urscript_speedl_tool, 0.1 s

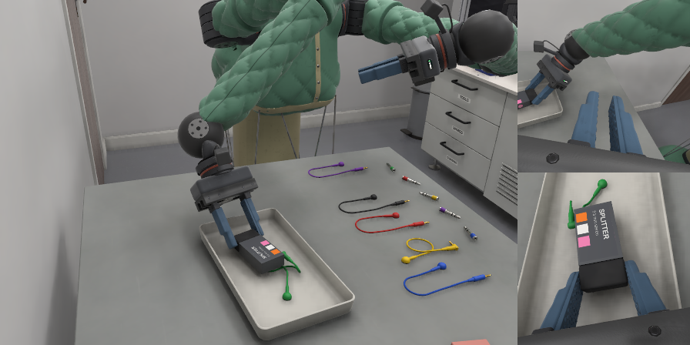R -27 498 721, 40 71 -58, -82 -1 -57, 46. L 197 244 871, -92 35 15, 15 -1 99, 13. Camera 526, 0 46 89, 100 0 0

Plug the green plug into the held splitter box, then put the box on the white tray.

speedl(in_tool([-0.039, -0.002, -0.013, 0.00, 0.00, 0.00]), a=5) # right
rq_move(171) # right
speedl(in_tool([0.000, 0.000, 0.000, 0.00, 0.00, 0.00]), a=5) # left
rq_move(224) # left
